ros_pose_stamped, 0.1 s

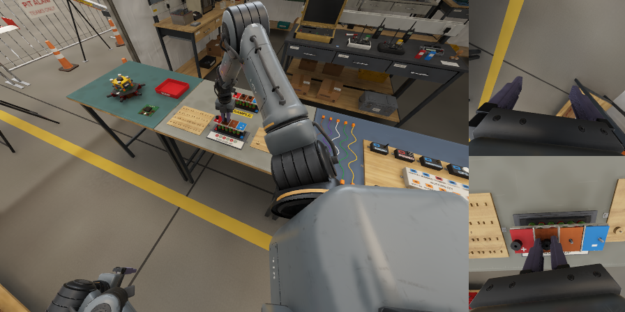R 269 -748 103, 0 0 -100, -98 19 0, 18. L 534 30 20, 0 0 -100, 0 100 0, 94. Base. Head -85 55. Camera 166 -72 716, 5 -57 -82, -100 -8 0
right_pose: {position: {x: 0.2686, y: -0.7485, z: 0.1030}, orientation: {x: 0.634, y: -0.773, z: -0.001, w: 0.001}}
right_gripper: {position: 0.0185}
left_pose: {position: {x: 0.5339, y: 0.0298, z: 0.0203}, orientation: {x: 0.000, y: 1.000, z: 0.000, w: 0.000}}
left_gripper: {position: 0.0940}
base: {forward: 0.0000, left: 0.0000, turn_left: 0.000}
head: {pan: -1.490, tilt: 0.964}

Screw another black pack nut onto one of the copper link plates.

right_pose: {position: {x: 0.2685, y: -0.7484, z: 0.1020}, orientation: {x: 0.444, y: -0.896, z: -0.001, w: 0.001}}
right_gripper: {position: 0.0000}
left_pose: {position: {x: 0.5334, y: 0.0300, z: 0.0203}, orientation: {x: 0.000, y: 1.000, z: 0.000, w: 0.000}}
base: {forward: -0.0002, left: -0.0002, turn_left: 0.000}
head: {pan: -1.488, tilt: 0.964}
